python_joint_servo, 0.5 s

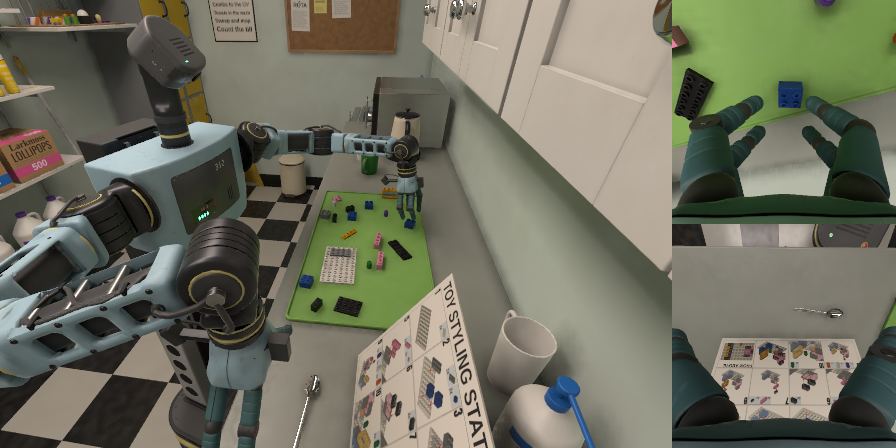R joints 100 66 -81 96 96 -108 -74, 467 -350 222, 0 0 -100, -25 97 0, 112, tips 19 -95 113, 19 94 113, -19 94 113, -19 -94 113. L joints 54 67 -48 84 -105 85 95, 535 438 70, 21 -3 -98, 12 99 -1, 41, tips 19 29 131, 19 -29 131, -19 -29 131, -19 29 131. Torso joints 728. Base. Camera 646 -520 636, -31 77 -55, 93 37 0
right.servo_j([1.752, 1.160, -1.407, 1.681, 1.681, -1.885, -1.284])
right.gripper.move(0.112)
right.move_thumb(0.019, -0.095, 0.113)
right.move_index(0.019, 0.094, 0.113)
right.move_middle(-0.019, 0.094, 0.113)
right.move_ring(-0.019, -0.094, 0.113)
left.servo_j([0.940, 1.162, -0.830, 1.470, -1.833, 1.480, 1.658])
left.gripper.move(0.041)
left.move_thumb(0.019, 0.029, 0.131)
left.move_index(0.019, -0.029, 0.131)
left.move_middle(-0.019, -0.029, 0.131)
left.move_ring(-0.019, 0.029, 0.131)
torso.move(0.728)
base.move(0.000, 0.000, 0.000)

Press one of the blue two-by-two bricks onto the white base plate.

right.servo_j([1.753, 1.161, -1.407, 1.683, 1.682, -1.886, -1.283])
left.servo_j([1.012, 1.052, -0.852, 1.307, -1.888, 1.531, 1.573])
left.gripper.move(0.042)
left.move_middle(-0.019, -0.030, 0.131)
